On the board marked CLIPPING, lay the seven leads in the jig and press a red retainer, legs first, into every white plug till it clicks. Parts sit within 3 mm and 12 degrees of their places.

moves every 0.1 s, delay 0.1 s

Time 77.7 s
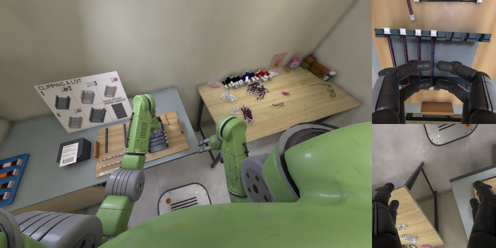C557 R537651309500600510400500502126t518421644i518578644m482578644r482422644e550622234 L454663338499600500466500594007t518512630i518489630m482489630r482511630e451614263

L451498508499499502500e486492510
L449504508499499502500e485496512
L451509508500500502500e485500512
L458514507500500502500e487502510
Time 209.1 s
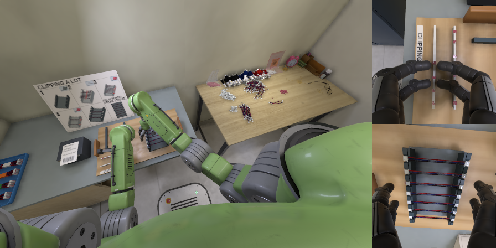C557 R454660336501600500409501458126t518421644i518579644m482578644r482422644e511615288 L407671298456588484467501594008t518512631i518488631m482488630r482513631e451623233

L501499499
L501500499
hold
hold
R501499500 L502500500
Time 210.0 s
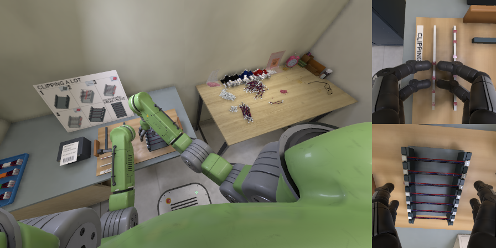C557 R454660336500600500409500458126t518421644i518579644m482578644r482422644e511615287 L407671298455588484467500594008t518512631i518488631m482488630r482513631e450623233

R500506501 L501502499500498500500
R500508500 L501503500500498500500
R501508499 L500503500
R501506499 L501502499500499500500
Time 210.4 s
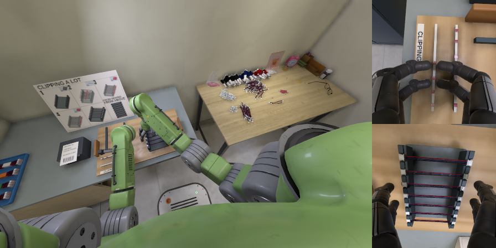C557 R454663336500600500409500458126t518421644i518579644m482578644r482422644e511617288 L407673299456588483465501594008t518512631i518488631m482488630r482513631e450623234

R501504499 L501500499
hold
hold
hold
L500497499
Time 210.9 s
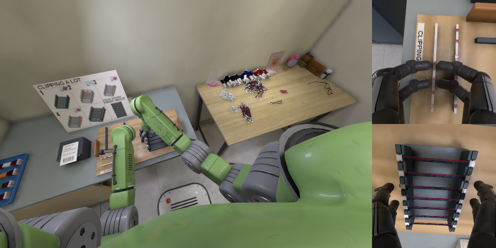C557 R454665336500600500409500458126t518421644i518579644m482578644r482422644e511618287 L407673298456588482464501593008t518512631i518488631m482488630r482513631e450624234

L500496499
hold
L501500499
L501501499
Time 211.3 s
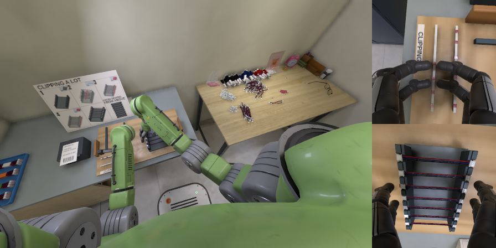C557 R454665336500600500409500458126t518421644i518579644m482578644r482422644e511618287 L407672298456588482464501593008t518512631i518488631m482488630r482513631e450623234

hold
hold
R501500500t500505502i500498501m500498501r500501501
R502500500500501500500t500510503i500493503m500492503r500507503
Rt500513502i500489502m500489502r500511502
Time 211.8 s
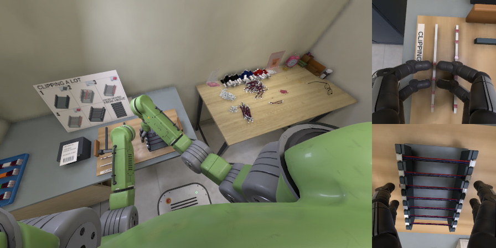C557 R454665336500600500409500458126t518424645i518578644m482577645r482422644e511618287 L407673298456588482464501593008t518512631i518488631m482488630r482513631e450623234

Rt500508501i500490502m500490502r500511502
Rr500506500
Rt500490498i500499500m500495500r500505500
Rt500489498r500499500
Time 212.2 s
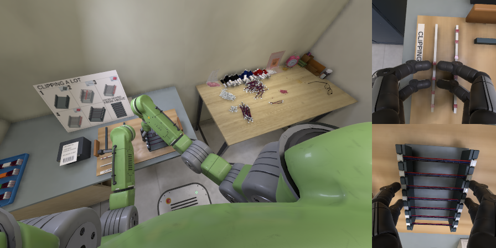C557 R454665337500600500409500458120t518433647i518569646m482567647r482433646e512618287 L407673298456588482464501593008t518512631i518488631m482488630r482513631e450623234

Rt500500501i500495502m500497501r500504502
Rt500516504i500482503m500485503r500518503
Rt500527505i500467503m500470503r500534503
Rt500529503i500456501m500458501r500545501
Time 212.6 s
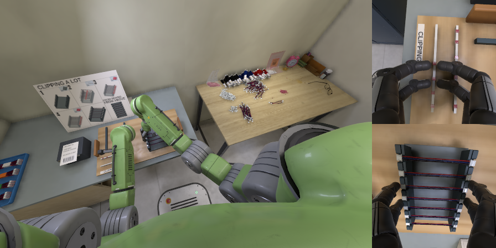C557 R454665337500600500409500459117t518433648i518566647m482564647r482434647e512618288 L407673298456588482464501593008t518512631i518488631m482488630r482513631e450623234

Ri500456501m500458501
Rr500545500
Ri500456501m500458500
Rt500518502i500467502m500468502r500534502 Lt500496500i500503500m500503500r500497500
Rt500506501i500489502m500489502r500511502 Lt500494500i500505500m500505500r500495500
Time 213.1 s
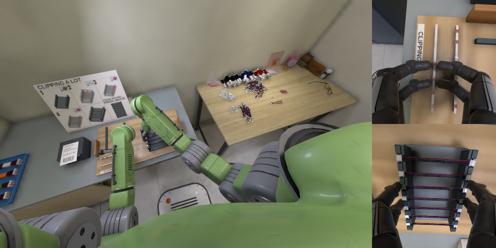C557 R454665337500600500409500459114t519436648i518565647m482563647r482434647e512618288 L407673298456588482464501593008t518512631i518488631m482488630r482513631e450623234

Rt500499500i500501500m500501500r500499500 Li500505500r500495500
Rt500499500i500501500m500501500r500499500 Lt500496500i500505500m500505500r500495500
Rt500499500i500501500m500501500r500498500 Lt500501499i500501499m500501499r500499499
Rt500498501i500501501m500501501r500498501 Lt500499498i500503497m500504497r500496497
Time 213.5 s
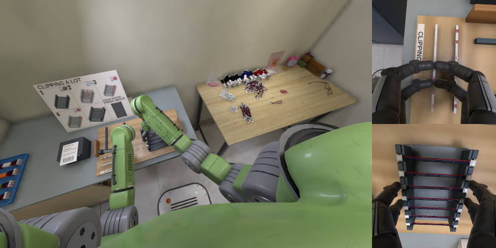C557 R454665337500600500409500459119t519433648i518568647m482566647r482432646e512618287 L407673298456588482464501593000t518506631i518492631m482492631r482509632e450623234

Rt500495500i500505500m500506500r500495500 Lt500500499i500502498m500503498
Rt500490497i500511498m500512498r500491498 Lt500497498i500505497m500506496r500494496
R501498499t500491496i500508497m500510497 Lt500498499i500504498m500505497
R501491499r500495498 Lt500499500i500501500m500503498r500496498
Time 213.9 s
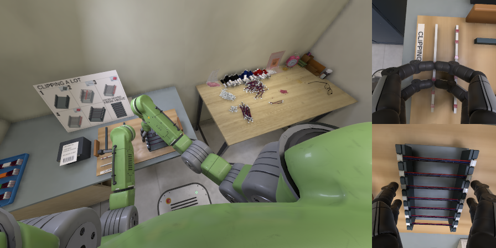C557 R454665337500600500409500458126t519426646i518576646m482575646r482425646e512618287 L407673298456588482464501593000t518506629i518494629m482492631r482509631e450623234

R502485500i500501499 L501498500
R511481504 L502491500
R523482509 L504484502
R536487515500500501500 L514480509
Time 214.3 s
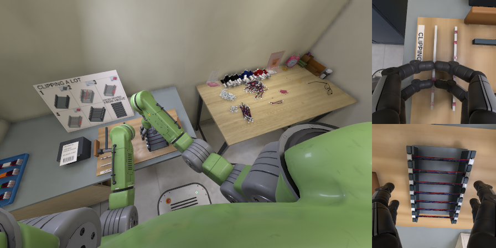C557 R457658338500600500409500458126t519422644i518579644m482578644r482422644e512615288 L407670299456588482464501593000t518507630i518493630m482491631r482509631e450623234

R545493519499501502500 L524479517500500501500
R549496522499502503500 L534483524500501502500
R549497522498502504500 L540489529500502502500
R549497521498502504500 L543492531500503503500
